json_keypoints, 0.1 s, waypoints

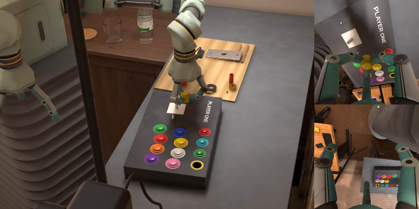R 305 -169 274, 0 0 -100, 0 100 0, 142, tips 0 -82 147, 71 41 147, -71 41 147. L 462 265 131, -1 0 -100, 79 61 -1, 18, tips 0 18 131, 15 -9 132, -14 -8 131. Base. Camera 1208 -625 1022, -55 57 -61, 74 67 -5
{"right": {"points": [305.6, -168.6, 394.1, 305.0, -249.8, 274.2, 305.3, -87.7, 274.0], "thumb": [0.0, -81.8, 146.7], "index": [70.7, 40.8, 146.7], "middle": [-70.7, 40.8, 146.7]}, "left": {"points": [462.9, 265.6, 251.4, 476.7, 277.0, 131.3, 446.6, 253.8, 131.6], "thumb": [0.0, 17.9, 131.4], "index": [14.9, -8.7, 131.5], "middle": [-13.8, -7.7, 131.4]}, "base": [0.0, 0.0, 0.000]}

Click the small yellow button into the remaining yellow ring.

{"right": {"points": [305.3, -168.5, 394.1, 304.7, -249.6, 274.2, 304.9, -87.5, 274.0]}, "left": {"points": [516.7, 215.8, 249.5, 526.0, 222.6, 129.5, 507.4, 208.4, 129.5], "thumb": [0.0, 12.3, 128.5], "index": [8.4, -4.6, 126.9], "middle": [-6.3, -3.0, 126.8]}, "base": [0.1, 0.1, 0.000]}
